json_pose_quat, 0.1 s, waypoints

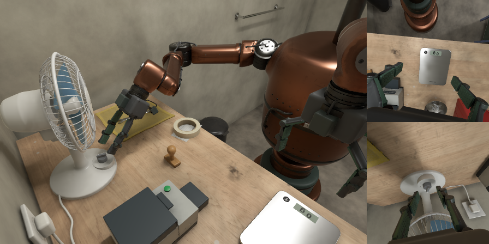R 801 -347 92, 71 0 -71, 1 100 0, 54. L 539 150 195, 0 0 -100, 18 98 0, 138. Camera 954 200 565, -53 -60 -60, -75 66 -1
{"right": {"position": [0.801, -0.347, 0.092], "rotation": [0.382, 0.003, 0.924, 0.000], "gripper": 0.054}, "left": {"position": [0.539, 0.150, 0.195], "rotation": [0.001, -0.088, -0.996, 0.001], "gripper": 0.138}}

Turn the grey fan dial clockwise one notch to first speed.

{"right": {"position": [0.813, -0.347, 0.080]}, "left": {"position": [0.539, 0.150, 0.194], "rotation": [0.001, -0.085, -0.996, 0.000]}}
